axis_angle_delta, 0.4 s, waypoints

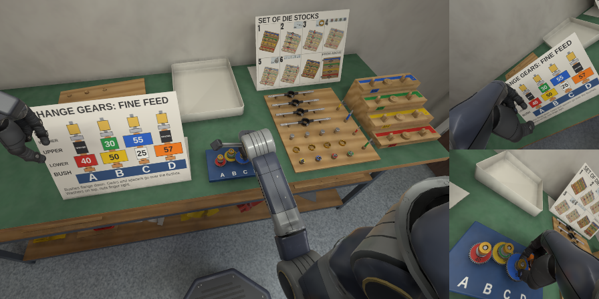R 500 -185 58, 0 0 -100, 97 -25 0, 4, tips 9 33 124, 17 59 126, 7 45 63, -10 43 56, -22 42 51. L 423 259 347, 0 0 -100, -100 0 0, 14, tips 15 -27 124, 15 -67 126, 7 -44 74, -10 -40 66, -21 -39 59. Base. Head -14 54. Camera 104 -17 682, 56 -14 -81, -25 -97 0

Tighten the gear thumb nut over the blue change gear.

right position: 0.0 0.0 0.0; rotation: 0.01 0.11 -0.99 5.2; gripper: 0.0; thumb: 1.5 3.2 -1.4; index: 0.5 -3.0 -1.6; middle: 0.0 -0.1 0.1; ring: 0.0 -0.1 0.0; little: 0.1 0.0 0.0
left position: -0.1 0.0 0.0; rotation: -0.92 -0.38 0.04 0.4; gripper: 1.4; thumb: 0.0 0.0 0.0; index: 0.0 0.1 0.0; middle: 0.0 0.1 0.0; ring: 0.0 0.0 0.0; little: 0.0 0.0 -0.1
base: 0.0 0.0 0.0
